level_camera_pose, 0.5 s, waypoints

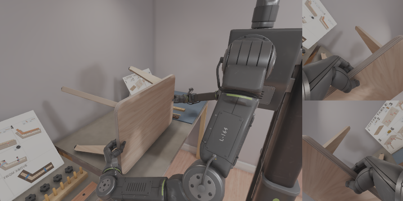R 130 422 1001, -50 -9 -86, -87 -3 50, 12, tips 13 26 104, 18 50 105, 5 50 105, -10 51 103, -23 50 92. L -129 423 552, 50 -11 86, 87 3 -50, 12, tips 13 -27 104, 18 -51 105, 4 -51 105, -10 -51 102, -23 -51 92. Base. Camera 605, 0 39 92, 100 1 0
R532606500450491414413497550012t500500500i500500500m500500500r500500500l500500500 L468606388550489586587503450012t500500500i500500500m500500500r500500500l500500500 B500500500

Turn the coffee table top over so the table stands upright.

R533598500450490414414507550000t506540474i498477488m500488494r501493498l502495499 L468597388549490587587493450000t506459474i499525488m500514493r501506498l501502500
